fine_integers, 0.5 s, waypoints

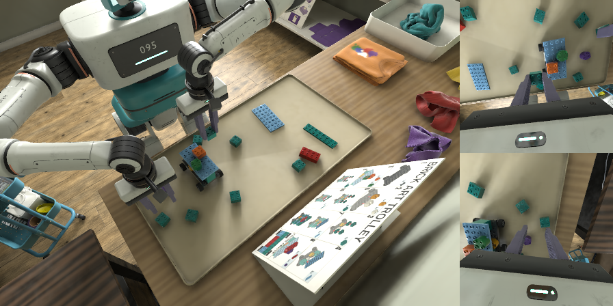R 457 -178 89, -1 0 -100, 0 -100 0, 48. L 361 42 148, 0 0 -100, 5 -100 0, 30. Base. Camera 804 -149 761, -47 27 -84, 56 83 -5
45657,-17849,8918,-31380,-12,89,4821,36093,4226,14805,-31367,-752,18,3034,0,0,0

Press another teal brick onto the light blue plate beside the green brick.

46556,-20361,5744,-31020,-4775,53,4821,34085,-2570,13783,-31450,-1211,48,3,-3,3,-1
